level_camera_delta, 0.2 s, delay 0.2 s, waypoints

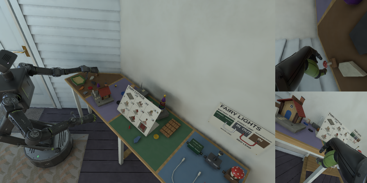R -321 1262 876, 37 88 30, 75 -48 46, 10, tips 15 29 125, 16 64 125, 6 43 74, -10 40 66, -21 40 59. L -427 1239 1563, -8 70 71, -99 1 -11, 21, tips 15 -22 124, 15 -72 125, 6 -43 75, -10 -40 66, -22 -39 60. Base. Camera 2102, 5 70 71, 100 -7 0

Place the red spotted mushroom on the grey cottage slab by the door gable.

R500499500t500500500i500500500m500500499r500501499l500500500 L499528509500501501499t500500500i500500500m499500499r500500500l500500500 B499500501
